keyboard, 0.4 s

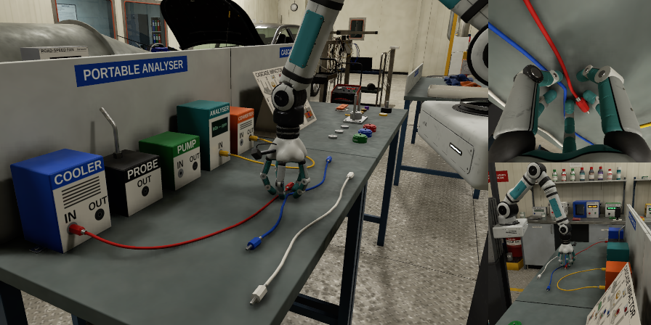R 113 404 962, 0 100 0, 36 0 93, 49, tips 0 -32 146, 31 -10 147, 19 27 147, -19 26 147, -30 -10 147. Base. Camera 419, 0 32 95, 100 0 0

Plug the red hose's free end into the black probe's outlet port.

> r30 s1 q5 little 0 0 -1
